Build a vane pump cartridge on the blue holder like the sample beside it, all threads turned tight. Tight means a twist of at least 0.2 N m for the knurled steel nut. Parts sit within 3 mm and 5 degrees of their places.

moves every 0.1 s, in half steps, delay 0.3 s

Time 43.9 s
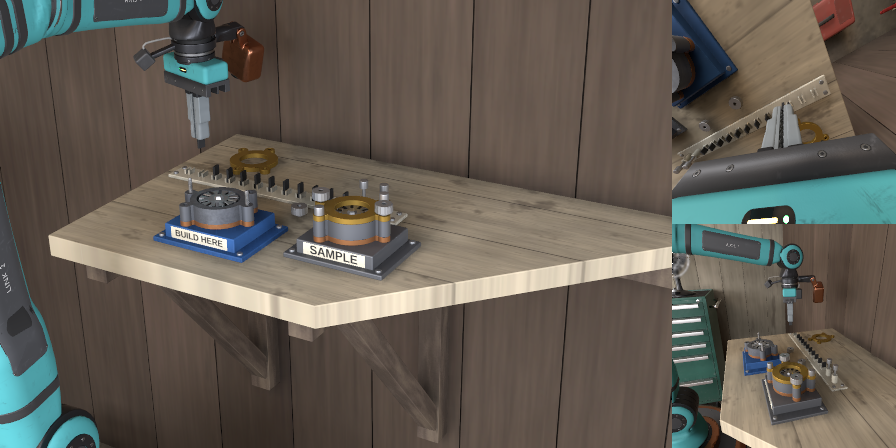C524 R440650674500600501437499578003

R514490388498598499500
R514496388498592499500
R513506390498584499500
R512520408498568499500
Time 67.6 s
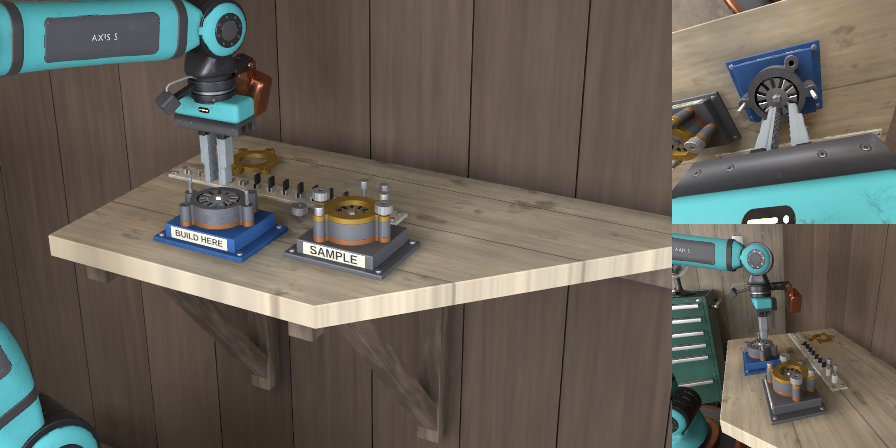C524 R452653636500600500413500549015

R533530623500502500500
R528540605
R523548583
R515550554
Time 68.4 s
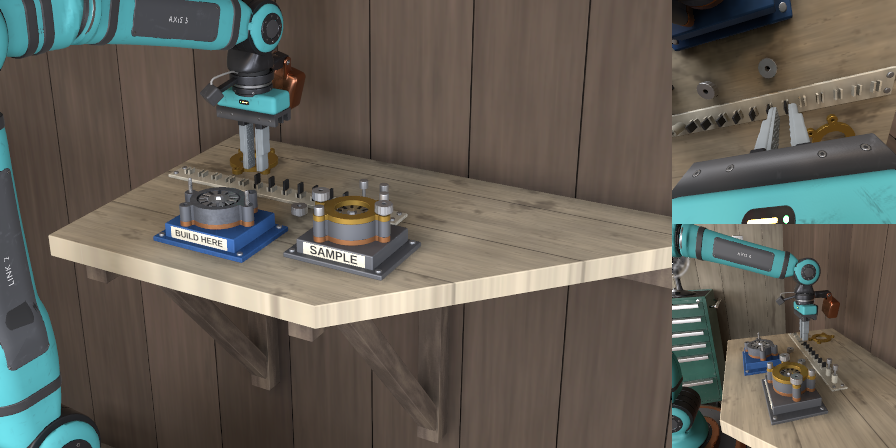C524 R462664672500600499414500551015

hold
hold
R499498498500500500485
R499498498
hold
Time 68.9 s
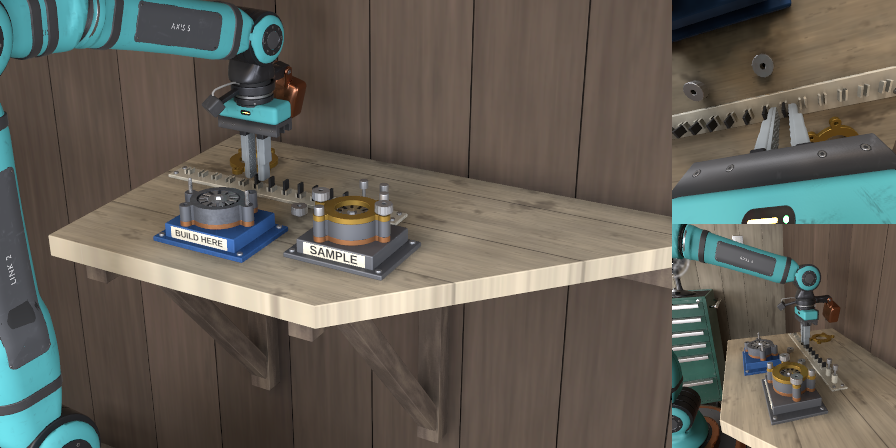C524 R462667673500600500414500551015

hold
R498494499
R498476499
R499454496
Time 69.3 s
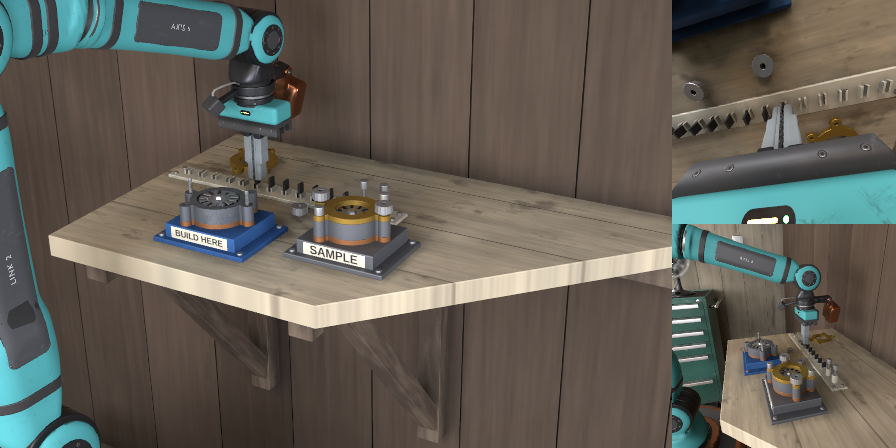C524 R462667672500600500414500551003

R497426487500496500500
R492412467500490500500
R484416429500478500500
R475432394500466500500
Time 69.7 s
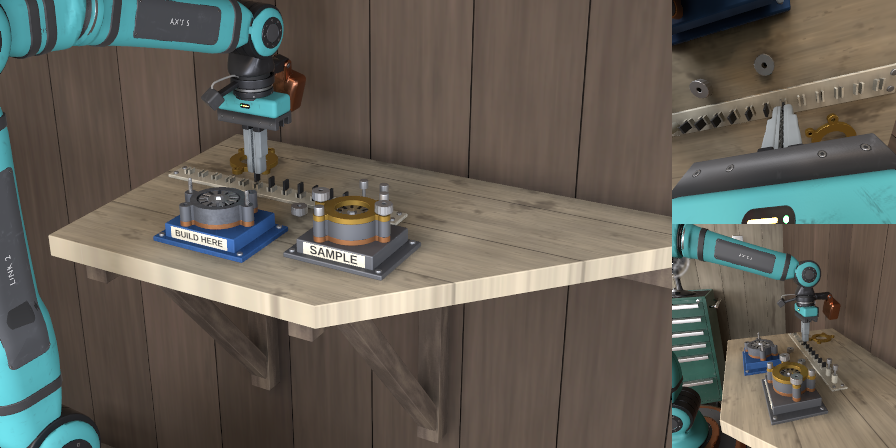C524 R462663672500600500414500550003

R469452367500456500500
R466468358500452500500
R466480356500452500500
R467488361498454499500
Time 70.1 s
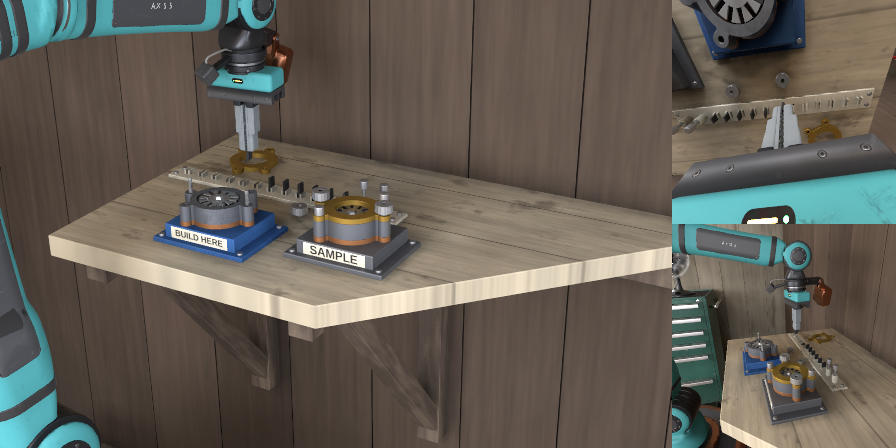C524 R460650660500600500408500538003

R472500374498460499500
R477512394498468499500
R483526425498478499500
R488532451498486499500
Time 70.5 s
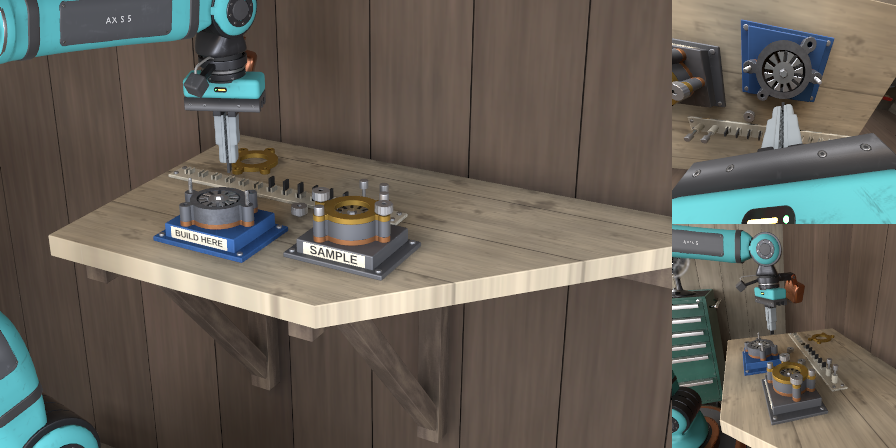C524 R454647637500600501401500511003

R494526476
hold
hold
hold
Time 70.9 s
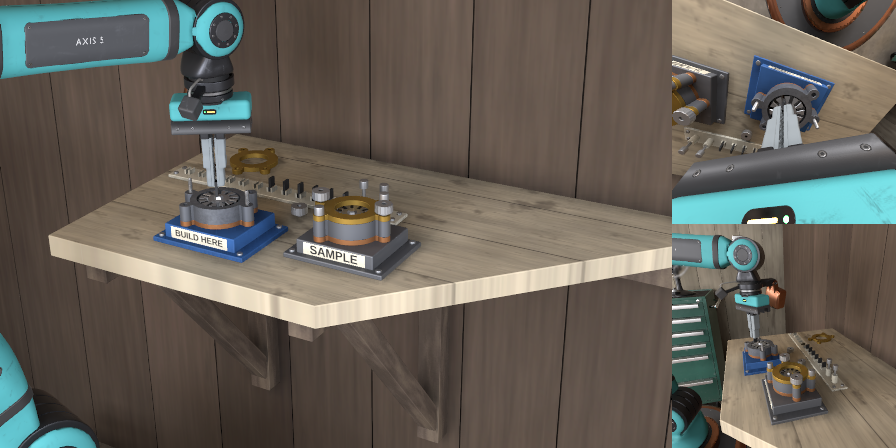C524 R451651625500600500400500498003

hold
R500502500
R500506500
R501510498
R501508498
R501506498
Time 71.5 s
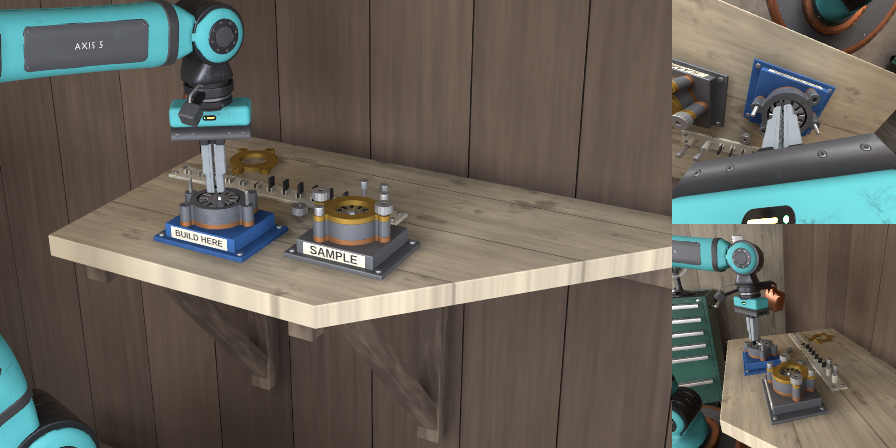C524 R451652624500600500400500498003

R501506498
R499508498
R499510498
R498512499
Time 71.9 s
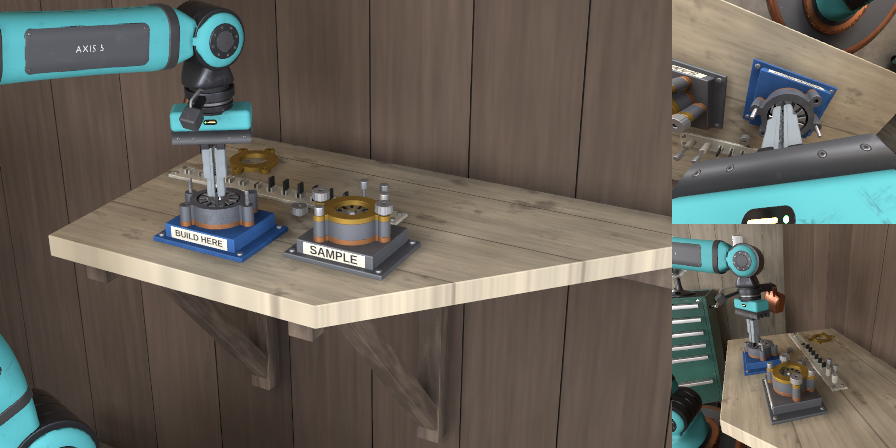C524 R451654624500600500400500498003

R500514500
R500512500
R500508500
hold
